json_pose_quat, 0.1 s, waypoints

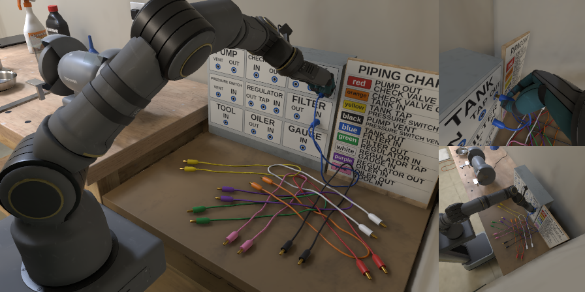R 646 -173 236, 61 0 -79, 0 -100 -1, 2, tips 16 30 104, 13 51 105, 5 38 53. Base. Camera -119 -434 550, 69 51 -51, 59 -81 -1
{"arm": {"position": [0.646, -0.173, 0.236], "rotation": [0.002, -0.946, 0.003, -0.324], "gripper": 0.002, "thumb": [0.016, 0.030, 0.104], "index": [0.013, 0.051, 0.105], "middle": [0.005, 0.038, 0.053]}, "base": [0.000, 0.000, 0.000]}

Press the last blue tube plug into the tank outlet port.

{"arm": {"position": [0.650, -0.172, 0.237], "rotation": [0.002, -0.946, 0.002, -0.325], "gripper": 0.000, "thumb": [0.019, 0.053, 0.093], "index": [0.018, 0.028, 0.095]}, "base": [0.001, 0.001, 0.001]}
